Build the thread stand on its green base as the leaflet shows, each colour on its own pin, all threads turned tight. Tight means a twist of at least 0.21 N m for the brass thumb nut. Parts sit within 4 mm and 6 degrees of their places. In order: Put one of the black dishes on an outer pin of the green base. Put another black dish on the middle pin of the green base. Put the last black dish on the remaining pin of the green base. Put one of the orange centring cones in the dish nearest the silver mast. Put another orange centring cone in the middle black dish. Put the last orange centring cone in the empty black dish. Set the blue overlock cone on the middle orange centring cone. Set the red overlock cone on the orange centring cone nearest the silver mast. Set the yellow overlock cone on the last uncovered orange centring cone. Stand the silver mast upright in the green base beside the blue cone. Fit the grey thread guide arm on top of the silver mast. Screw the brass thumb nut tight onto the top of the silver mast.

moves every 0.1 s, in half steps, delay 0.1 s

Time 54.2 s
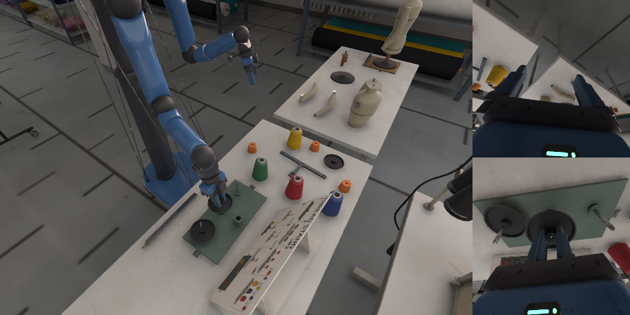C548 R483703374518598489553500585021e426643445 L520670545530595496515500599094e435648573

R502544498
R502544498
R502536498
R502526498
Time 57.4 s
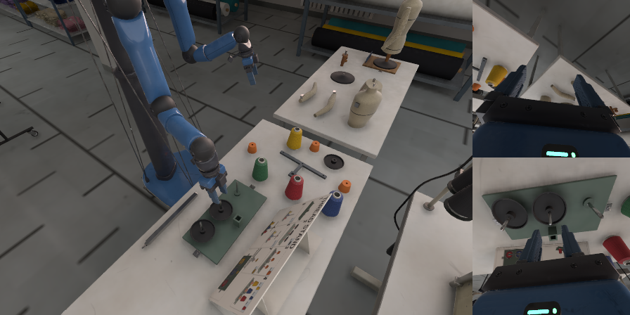C548 R484693374518598489553500585040e426643445 L521670545530595496515500599094e435648573

B506498489
B511497479
B516495471
B520494463
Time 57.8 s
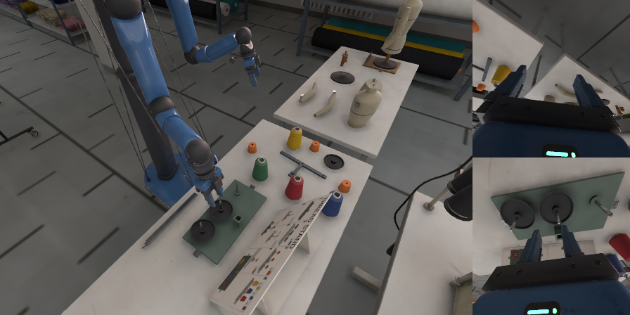C548 R479692369517598488556500583040e426643443 L524669539530595494519500598094e438648570

B524492455
B528491448
B531489443
B533488437
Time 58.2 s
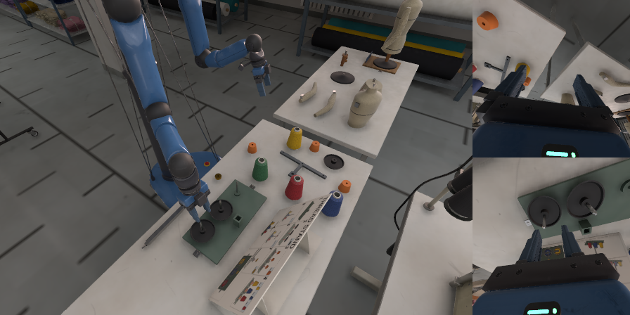C548 R467692353516598486568500574040e424643434 L535670514529595490533500594094e453648559

B535487434
B537487431
B537487429
B537487429
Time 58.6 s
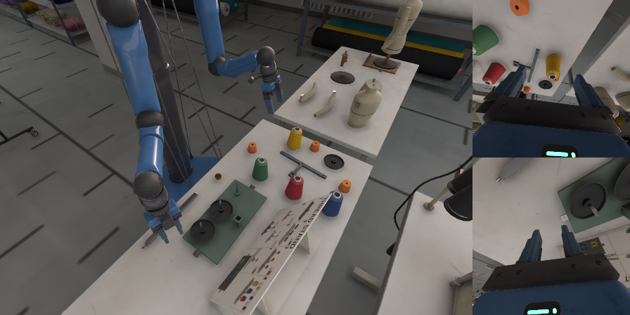C548 R444693334512598483581500558040e419643422 L544670477526595484552500586094e473648539

B537487431
B536487433
B534488436
B531489440
